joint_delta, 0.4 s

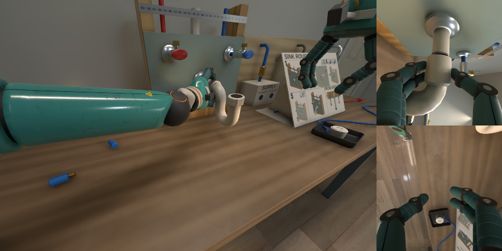R joints 69 91 -56 108 99 -89 25, 407 -396 204, 1 -1 -100, 99 15 1, 38, tips 0 -28 145, 12 27 147, -12 27 146. L joints 70 11 -74 65 -50 -27 -62, 610 -212 165, 72 -69 0, 1 2 100, 36, tips 0 26 144, 12 -28 147, -12 -27 147. Torso joints 484. Base. Head -14 30. Camera 196 -22 265, 84 -21 -50, -24 -97 0

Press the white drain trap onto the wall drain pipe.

R500500500500500500500499t500501500m500500500 L502488516467481516527486t500468485i500528490m500529490 B500500500
